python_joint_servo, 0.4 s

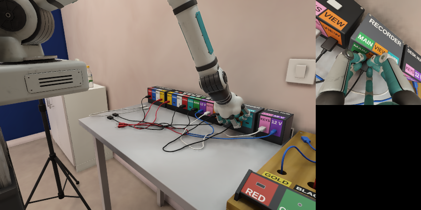R joints 32 55 101 -54 -27 138, 674 -271 65, 71 -1 -70, -25 -94 -24, 26, tips 0 -22 145, 7 -3 138, 9 15 144, -11 21 145, -23 -10 145. Torso joints 807. Base. Camera -30 -608 350, 62 72 -29, 75 -66 -3
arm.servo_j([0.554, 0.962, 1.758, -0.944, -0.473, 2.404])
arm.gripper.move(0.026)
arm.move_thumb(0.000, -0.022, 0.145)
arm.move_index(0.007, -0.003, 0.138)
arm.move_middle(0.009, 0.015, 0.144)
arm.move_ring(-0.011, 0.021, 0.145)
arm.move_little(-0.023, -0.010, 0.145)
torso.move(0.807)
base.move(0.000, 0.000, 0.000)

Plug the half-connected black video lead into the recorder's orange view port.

arm.servo_j([0.544, 0.974, 1.729, -0.958, -0.460, 2.430])
arm.gripper.move(0.000)
arm.move_thumb(0.000, -0.008, 0.136)
arm.move_index(0.002, 0.000, 0.133)
arm.move_middle(-0.001, -0.001, 0.132)
arm.move_ring(0.000, -0.001, 0.131)
arm.move_little(0.000, 0.001, 0.131)
